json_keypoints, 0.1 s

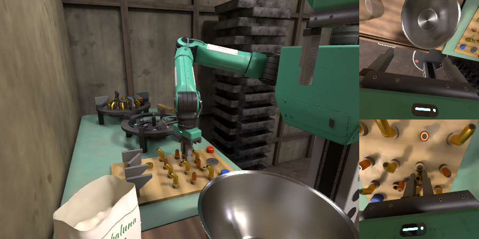R 536 -169 43, 0 0 -100, 20 -98 0, 14. L 507 278 377, 0 0 -100, 0 -100 0, 110. Base. Camera 828 445 420, -38 -87 -32, -92 40 0
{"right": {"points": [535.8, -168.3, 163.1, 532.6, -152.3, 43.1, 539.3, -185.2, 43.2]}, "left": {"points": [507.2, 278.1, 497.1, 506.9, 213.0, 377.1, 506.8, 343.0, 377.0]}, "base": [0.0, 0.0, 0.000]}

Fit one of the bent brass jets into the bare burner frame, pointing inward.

{"right": {"points": [535.4, -168.6, 173.3, 533.6, -158.9, 53.2, 537.7, -179.0, 53.3]}, "left": {"points": [507.2, 277.9, 497.1, 507.0, 212.8, 377.1, 506.9, 342.8, 377.0]}, "base": [0.0, 0.1, 0.001]}
